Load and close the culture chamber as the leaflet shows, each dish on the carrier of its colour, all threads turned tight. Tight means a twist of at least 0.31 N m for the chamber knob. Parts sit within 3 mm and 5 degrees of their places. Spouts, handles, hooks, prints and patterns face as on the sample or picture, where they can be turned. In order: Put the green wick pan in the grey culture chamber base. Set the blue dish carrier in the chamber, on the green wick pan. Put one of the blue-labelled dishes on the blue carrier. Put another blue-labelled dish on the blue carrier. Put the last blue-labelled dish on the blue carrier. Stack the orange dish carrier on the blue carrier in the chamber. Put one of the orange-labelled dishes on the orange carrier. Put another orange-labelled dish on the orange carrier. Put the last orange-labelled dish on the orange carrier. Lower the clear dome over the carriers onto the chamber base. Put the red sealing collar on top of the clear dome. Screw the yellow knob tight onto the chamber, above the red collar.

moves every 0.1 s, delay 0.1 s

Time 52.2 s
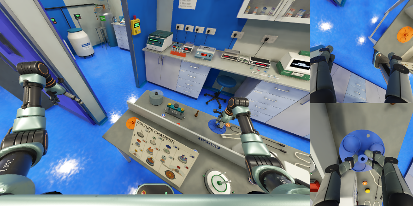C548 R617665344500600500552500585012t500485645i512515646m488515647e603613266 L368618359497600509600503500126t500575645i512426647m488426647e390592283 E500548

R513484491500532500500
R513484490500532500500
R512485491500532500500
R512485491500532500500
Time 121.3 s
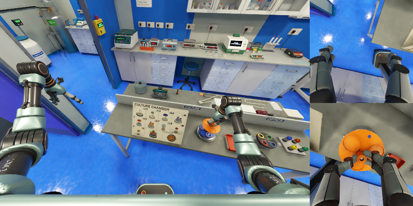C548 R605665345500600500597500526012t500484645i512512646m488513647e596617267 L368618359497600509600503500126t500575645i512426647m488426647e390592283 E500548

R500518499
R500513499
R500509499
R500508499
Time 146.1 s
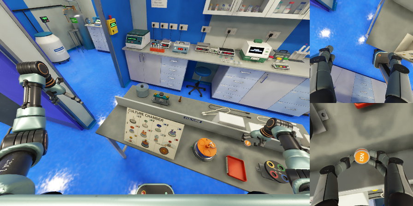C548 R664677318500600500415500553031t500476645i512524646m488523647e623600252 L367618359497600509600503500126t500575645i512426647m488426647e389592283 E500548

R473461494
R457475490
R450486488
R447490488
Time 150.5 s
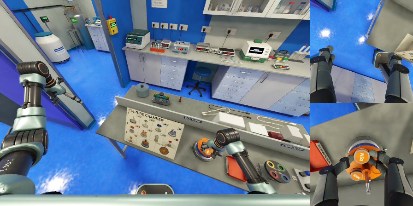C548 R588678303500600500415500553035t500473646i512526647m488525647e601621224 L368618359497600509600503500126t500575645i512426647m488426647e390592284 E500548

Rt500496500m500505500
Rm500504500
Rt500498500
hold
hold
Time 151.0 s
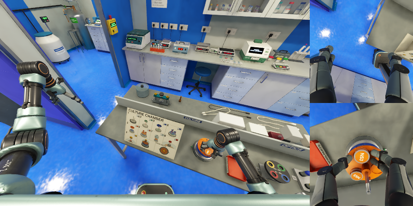C548 R588678303500600500415500553045t500469646i512530647m488530647e601621224 L368618359497600509600503500126t500575645i512426647m488426647e390592284 E500548

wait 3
R501497499
R501485499
R500471499t500498500i500502500m500502500
R500461500
R501457502500501500500
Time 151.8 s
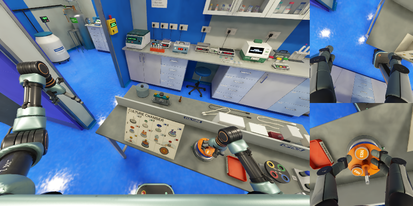C548 R588672303500600500415500553045t500468646i512531647m488531647e605619225 L368618359497600509600503500126t500575645i512426647m488426647e390592283 E500548

R500463509500508500500
R500473518499515500500
R499484524499522500500
R498493526500527500500
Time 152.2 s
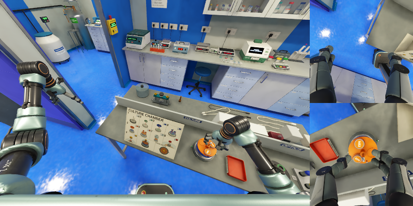C548 R588656308500600500422500563048t500467646i512532647m488532647e610615234 L368618359497600509600503500126t500575645i512426647m488426647e390592284 E500548

R498497524501527501500
R499497520501523501500
R500498511501513500500
hold
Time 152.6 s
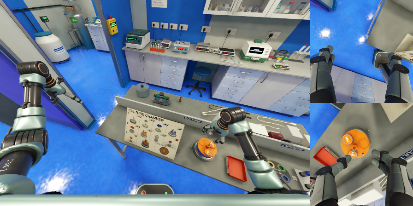C548 R587654318499600501451499587048t500467646i512532647m488532647e602621243 L368618359497600509600503500126t500575645i512426647m488426647e390592283 E500548

hold
R501500498501500500500
hold
R501499499500500500500
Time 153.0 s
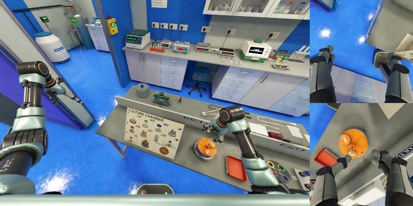C548 R587654319500600501455499589048t500467646i512532647m488532647e601621244 L368618359497600509600503500126t500575645i512426647m488426647e390592283 E500548

hold
hold
B505498496
B515493489
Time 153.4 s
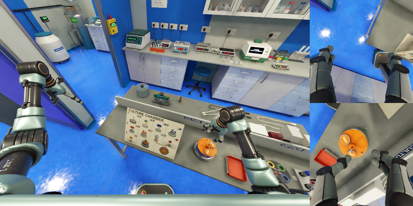C548 R587654319500600501455499589048t500467646i512532647m488532647e601621244 L368618359497600509600503500126t500575645i512426647m488426647e390592283 E500548

B526488481
B536484475
B544480469
B551477464
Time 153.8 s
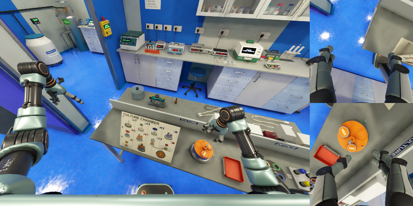C548 R588653321500600502455498589048t500467646i512532647m488532647e602621247 L368618360498599510600502500126t500575645i512426647m488426647e391592286 E500548

B554475461
B556474459
B555474459
B554474461
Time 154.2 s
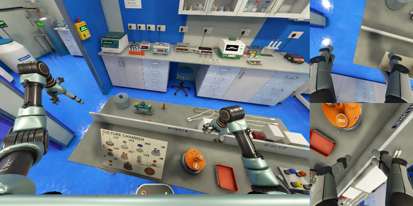C548 R587654319500600501455499589048t500467646i512532647m488532647e602621244 L368619359497600509600503500126t500575645i512426647m488426647e390592283 E500548

B549477464
B543480468
B537483473
R499498496 B527488481
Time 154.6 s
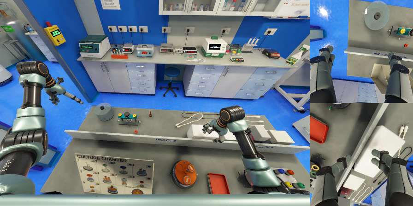C548 R587654319499600501455499589048t500467646i512532647m488532647e601621243 L368618358497600509600503500126t500575645i512426647m488426647e389592282 E500548

B517493488
B506497495
hold
hold
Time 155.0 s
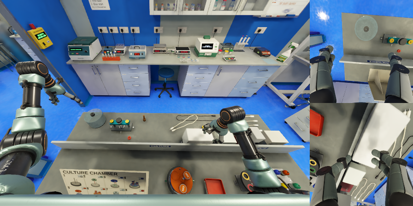C548 R587654318499600501455499589048t500467646i512532647m488532647e601621242 L367618358497600509600503500126t500575645i512426647m488426647e388592281 E500548

hold
hold
hold
hold
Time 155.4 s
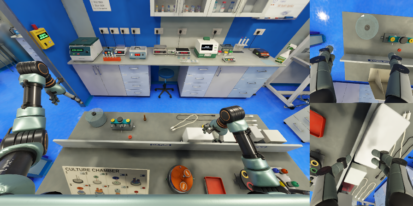C548 R587654320500600502455499589048t500467646i512532647m488532647e602621245 L368618359497600509600503500126t500575645i512426647m488426647e390592284 E500548

hold
hold
hold
R500500513501512500500
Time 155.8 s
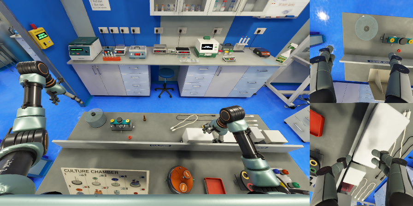C548 R587654319500600501455499589048t500467646i512532647m488532647e601621244 L368618359497600509600503500126t500575645i512426647m488426647e390592283 E500548

R501501529501524501500
R500501536500529501500
R500501536500529500500 L501500501
R500501535499529500500
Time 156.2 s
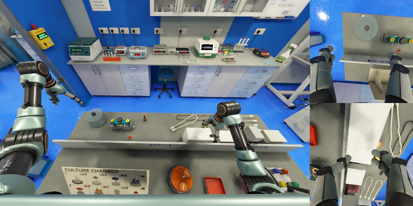C548 R587655330499600502483498598048t500467646i512532647m488532647e594623254 L368618359497600509600503500126t500575645i512426647m488426647e390592284 E500548

R501501534498530500500
R501503533499531500500
R501509531500530499500
R501519525501530499500
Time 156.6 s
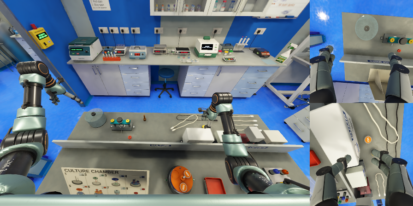C548 R588656345499600499528501596048t500467646i512532647m488532647e586621269 L368618359497600509600503500126t500575645i512426647m488426647e390592283 E500548

R500527517501528500500
R500534509501521500500
R501538504501512500500
R501537501501505500500
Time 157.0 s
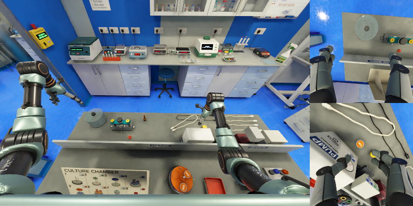C548 R588668354500600499563501577048t500467646i512532647m488532647e581619275 L368618359497600509600503500126t500575645i512426647m488426647e390592283 E500548

R500533499
R500529499
R501523499
R501512499
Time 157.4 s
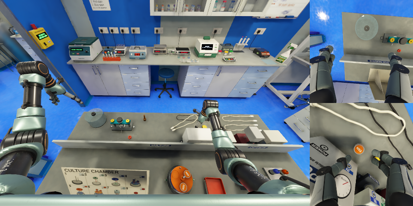C548 R587683355500600500567500574048t500467646i512532647m488532647e578620275 L368618359497600509600503500126t500575645i512426647m488426647e390592283 E500548

hold
hold
hold
R499509495500501500500
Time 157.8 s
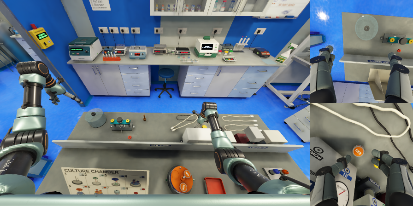C548 R588686354500600500567500575048t500467646i512532647m488532647e578620275 L368618359497600509600503500126t500575645i512426647m488426647e390592283 E500548

R497519493
R497521493500500500500
R498518495
R500513497
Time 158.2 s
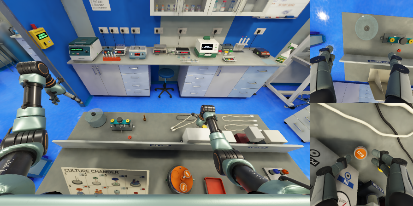C548 R587693353500600500567500574048t500467646i512532647m488532647e577621275 L368618359497600509600503500126t500575645i512426647m488426647e390592283 E500548

R501509498
R501504499
hold
hold
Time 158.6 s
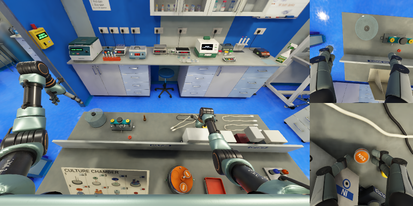C548 R586698352500600500567500574048t500467646i512532647m488532647e576620275 L368618359497600509600503500126t500575645i512426647m488426647e390592283 E500548

Rt500504500i500496500m500495500
Rt500512500i500488500m500488500
Rt500512500i500488500m500488500
Rt500508500i500492500m500493500
Rt500503499i500498499m500498499
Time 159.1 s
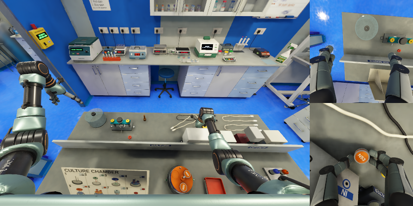C548 R586698352500600500567500574033t500475646i512525647m488524647e576620275 L368618359497600509600503500126t500575645i512426647m488426647e390592283 E500548

Rt500506497i500496498m500495498
Rt500509497i500495498m500493498
hold
Rt500509497i500493498m500492498
